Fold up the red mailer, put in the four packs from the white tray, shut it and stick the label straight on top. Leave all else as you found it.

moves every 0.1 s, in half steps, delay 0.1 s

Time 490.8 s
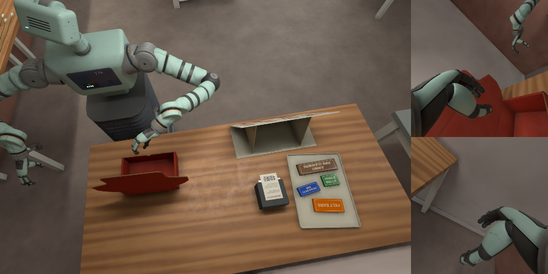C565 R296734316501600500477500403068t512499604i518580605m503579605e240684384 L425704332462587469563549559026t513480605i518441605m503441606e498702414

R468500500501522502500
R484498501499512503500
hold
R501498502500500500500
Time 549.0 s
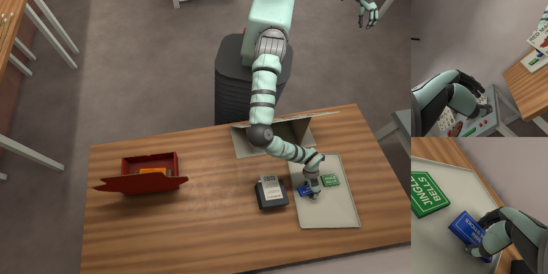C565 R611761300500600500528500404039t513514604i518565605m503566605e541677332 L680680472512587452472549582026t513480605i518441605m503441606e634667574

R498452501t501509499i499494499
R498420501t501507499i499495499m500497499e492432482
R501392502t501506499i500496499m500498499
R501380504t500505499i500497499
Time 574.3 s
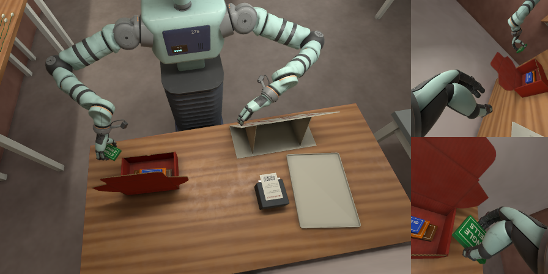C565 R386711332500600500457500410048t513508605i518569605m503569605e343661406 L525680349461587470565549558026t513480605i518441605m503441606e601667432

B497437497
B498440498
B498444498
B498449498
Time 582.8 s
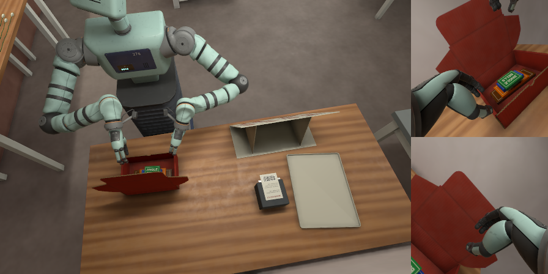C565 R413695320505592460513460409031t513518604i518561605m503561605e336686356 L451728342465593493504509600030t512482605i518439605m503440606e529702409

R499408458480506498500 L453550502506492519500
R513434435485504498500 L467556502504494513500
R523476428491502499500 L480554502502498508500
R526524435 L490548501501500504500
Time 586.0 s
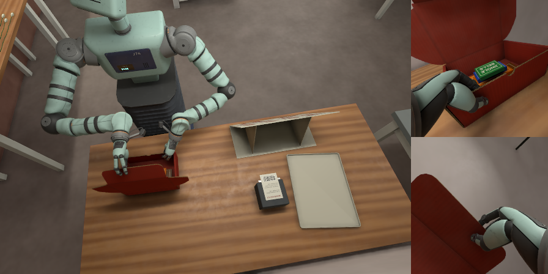C565 R417692305508554417505416446000t514536602i521545604m501545605e337690357 L439751343450587496498503600000t513465603i518455605m503456605e518719415

hold
R499506498500500500500
hold
hold
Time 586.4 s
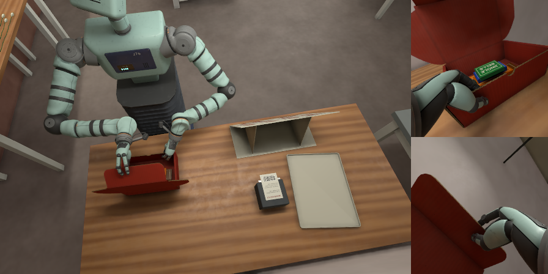C565 R417695305509545411504411455000t514536602i522545604m501545605e337693358 L439751343450587496498503600000t513465603i518456605m503456605e518719415

hold
hold
L500498500
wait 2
R497536499474502498500
R497566499444502495500e523550520
R499578492433500494500e541558523 L500498500
R499568492441498493500t503523487m503490495e548556525
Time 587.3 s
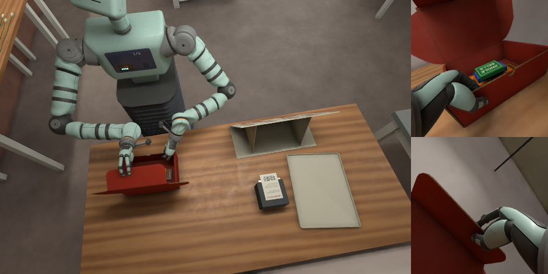C565 R417701305508525404502403475000t514535603i521544604m501545605e340698360 L439751343450587496498503600000t514465603i518456605m503457605e518719415

R498516513491498499500t503524487i495487494e503516510
R496462533544500505500t502519491i496490495m503492496e460474492 Lt501480491i498513494m501508496
R496436533565500507500t500507497i498497499m501498499e455458485 Lt500493497i499505498m500503498
R496436522563500507500t499500500i500501500m499501500e472462486 Lt500501500i501500500m500499500
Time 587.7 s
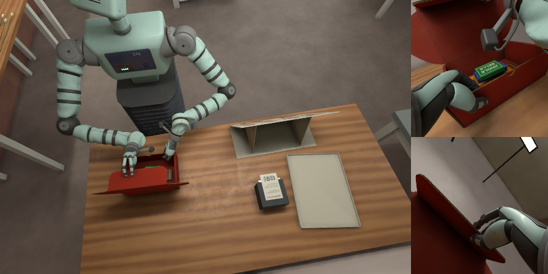C565 R417704307509516402501401484000t515533603i522543603m502544605e341701362 L439751342450587496498503600000t513466604i516456605m504457605e518719415

R499460511539498504500t499499500i501502500m498502500 Lt501501500i503499500m500499500
R500484506513498502500t500499500i501502500m499502500 Lt501501500i502498500m500498500
R496488514504500501500t500498500i500502500m499503500 Lt500501500i501498500m500498500
R490480528505500496500t500494500i500506500m499508500 L499494503t500505500i501494500m500493500
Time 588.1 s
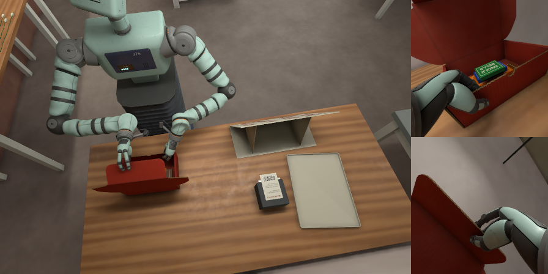C565 R417697310509546412505411454002t514532604i522546604m501546605e337696360 L439751342450587497498503600002t513468604i517454605m503455606e518719415

R471470547513498489500t499488500i500513501m500512500 L501482502t500512500i500489500m500488500
R446460555526498481500t499489501i499513502m501512501e456514520 L504464501498498501500t500513500i500488500m500488499
R417470537540496468500i497508501m502508500e424506530 L513440496499494503500i500491500m500491500
R395490512547494458500t500496500i496503500m502503500e389494548 L527418487500492506500t499504500m500495500
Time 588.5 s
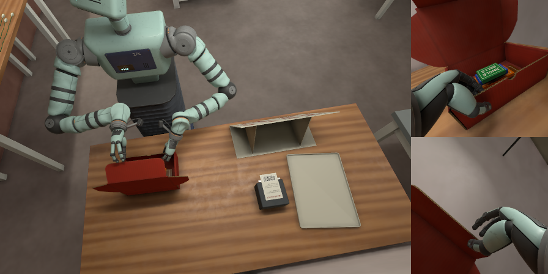C565 R411691319514555418499417444023t513522604i522557605m501558605e331699363 L440748342450586496497503600022t513478604i518444605m503444605e519718414

R391516493550492453500t500498500i497501500m502501500e371474562 L554416470498484515500
R395540479552492452500e369456575 L582424455496476520500
R406564469552494452500e385454582 L601442449495472525500
R415584464550494453500e414460580 L611456446496470526500
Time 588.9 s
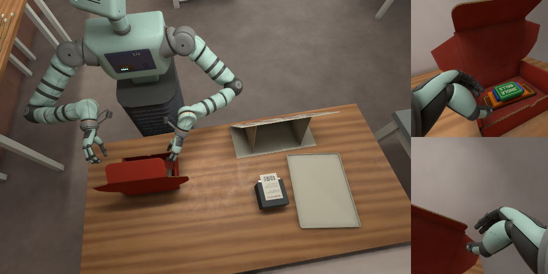C565 R389695319541572445480448417030t513518604i518560605m503561605e304694377 L451730335442581488484503599030t513482604i518439605m503439605e527710414

R423590461547494456500 L607464447496470526500
R432584463542494460500 L598468450495472523500
R451560471530496469500 L571478465497478516500
R469536482517498482500 L542486480497486511500
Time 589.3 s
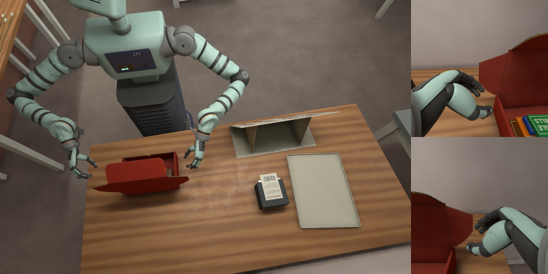C565 R372715312568568473473489404031t513518604i518561605m503561605e290687391 L474722323432568472463501593031t513482604i518439605m503439605e533704420

R486516494508498491500 L520492491
hold
hold
hold
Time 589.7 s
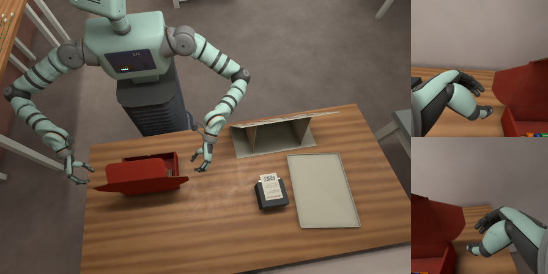C565 R368720309574564480474500403031t513518604i518561605m503561605e288685392 L480720319430564467457500590031t513482604i518439605m503439605e534703421

hold
hold
R503498501
hold
hold
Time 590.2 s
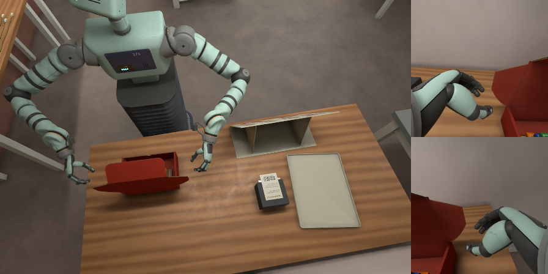C565 R368720309574564480474500403031t513518604i518561605m503561605e289685392 L480720319431564467457500590031t513482604i518439605m503439605e534703421

R501496504
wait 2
R505494482 L502492485500498500500
R510490459500498500500 L502490466500496500500
R519488433 L497488444500494500500
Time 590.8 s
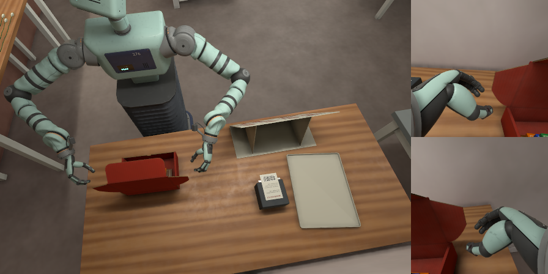C565 R369719308574564480474499403031t513518604i518561605m503561605e289685391 L480719318431564467457500590031t513482604i518439605m503439605e533703419

R529486419500496500500 L490484434500494500500
R544488448 L471488455
R553492488t500503500i500498500m500497500e534514468 L457492482t500497500i500502500m500503500
R542494508t500508500i500492500m500492500 L462494499t500492500i500507500m500508500
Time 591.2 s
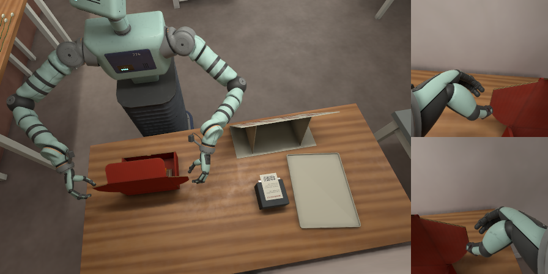C565 R376718294575564482477500403031t513518604i518561605m503561605e298686379 L477718306432564465454499589031t513482604i518439605m503439605e528704408

R526494511t500512500i500488500m500488500 L476494503t500489500i500511500m500512500
R514496506t500504499i500498499m500499499 L488496502t500494500i500506500m500505500
Rt501512496i499493497m500496498 L496498501500498500500t501494499i499503499m500502499
Rt500502500i500495500m500495500 Lt502485495i499509497m500505498
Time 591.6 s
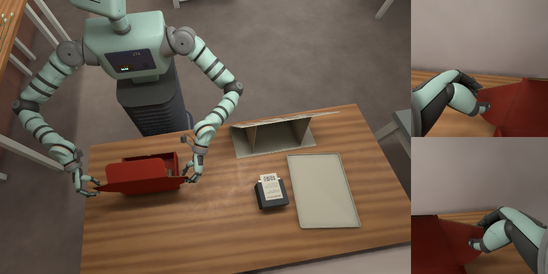C565 R382717295575564482476500403013t513527604i518552605m503552605e301688377 L471717305432564465454500589012t513473604i518448605m503449605e524706406

Rt500500501i500499501m500497501 Lt503476489i499515494m500509496
Rt499493502i500499501m500497501 Lt503476488i499515493m501509496
Ri500496500m500495500 Lt502480490i499512494m501509496
Lt503482491
